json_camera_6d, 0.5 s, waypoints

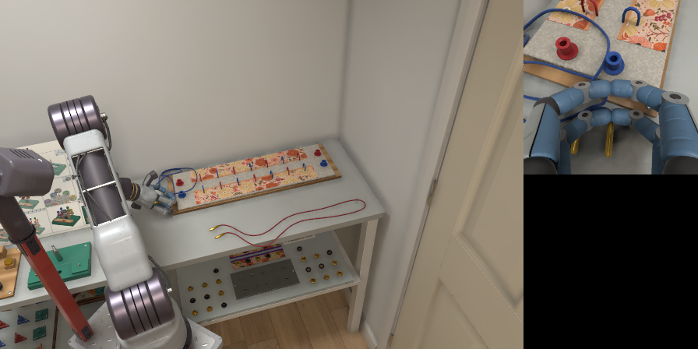R -313 93 1529, 62 23 75, 58 50 -64, 0, tips 18 -6 133, 18 6 133, -18 7 132, -18 -7 132. Camera 1082, -5 -75 -66
{"arm": {"position": [-0.313, 0.093, 1.529], "rotation": [0.527, -0.831, -0.177, 0.582, 0.505, -0.637], "gripper": 0.000, "thumb": [0.018, -0.006, 0.133], "index": [0.018, 0.006, 0.133], "middle": [-0.018, 0.007, 0.132], "ring": [-0.018, -0.007, 0.132]}}

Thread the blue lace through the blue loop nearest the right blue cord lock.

{"arm": {"position": [-0.313, 0.094, 1.531], "rotation": [0.525, -0.832, -0.180, 0.578, 0.503, -0.643], "gripper": 0.001, "thumb": [0.018, 0.016, 0.112], "index": [0.018, -0.026, 0.102], "middle": [-0.018, -0.025, 0.103], "ring": [-0.018, 0.024, 0.103]}}
